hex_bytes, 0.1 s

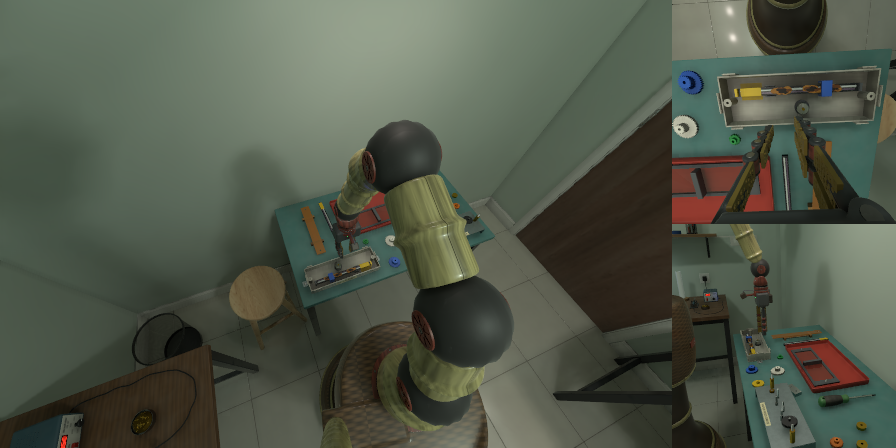R 40 898 472, 1 100 0, -94 1 -35, 34. Base. Camera 1745, 0 83 55, 100 0 0

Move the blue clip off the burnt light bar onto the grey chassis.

8B88FC7F6800800800BED800800800
